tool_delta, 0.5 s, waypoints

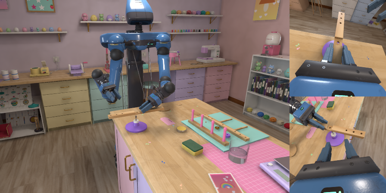R -188 417 1173, 62 59 -53, -65 0 -76, 44. L -19 475 1121, -79 53 -31, -37 0 93, 29. Base. Camera 594, 0 33 95, 100 1 0

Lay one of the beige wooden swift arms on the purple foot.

R500500500 L503502507499500500471 B500500500
